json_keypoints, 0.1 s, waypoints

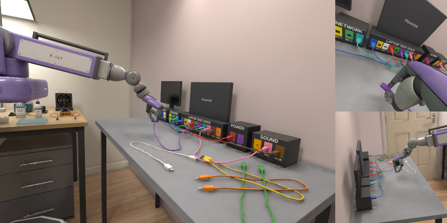R 651 -54 77, 1 16 -99, 96 -29 -4, 0, tips 15 41 121, 16 64 122, 7 32 70, -8 29 64, -17 31 57. Base. Camera 405 -894 248, 35 93 -14, 94 -34 5
{"arm": {"points": [649.9, -72.9, 195.7, 641.0, -50.7, 77.7, 660.1, -56.4, 76.9], "thumb": [14.9, 41.0, 120.7], "index": [16.2, 64.3, 122.3], "middle": [7.0, 32.3, 69.9], "ring": [-7.8, 29.0, 64.1], "little": [-17.1, 31.2, 56.6]}, "base": [0.0, 0.0, 0.000]}

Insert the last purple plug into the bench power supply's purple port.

{"arm": {"points": [650.4, -81.1, 196.6, 645.1, -58.1, 78.5, 663.5, -66.0, 77.8], "thumb": [17.0, 49.5, 117.6], "index": [17.1, 56.0, 120.5], "middle": [6.9, 32.2, 70.6], "ring": [-8.1, 28.8, 63.2], "little": [-16.7, 31.2, 57.5]}, "base": [0.0, -0.1, 0.000]}
